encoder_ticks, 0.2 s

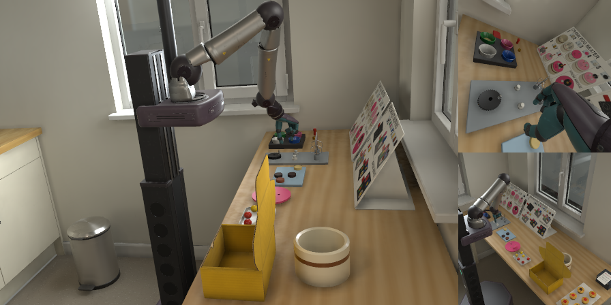R joints -15 63 27 119 10 -33 -42, 354 311 120, 0 1 -100, 60 80 0, 28, tips 15 17 124, 15 77 126, 7 43 75, -10 40 66, -21 39 59. Torso joints 911. Base. Camera 692 -1524 719, -30 90 -32, 96 28 -10
1878,2762,2360,3406,2159,1670,1575,28,15,17,124,15,77,126,7,43,75,-10,40,66,-21,39,59,911,0,0,2048

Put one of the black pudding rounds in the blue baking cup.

2001,2784,2342,3453,2082,1623,1594,28,15,17,124,15,77,126,7,43,74,-10,40,66,-21,39,59,910,0,0,2048
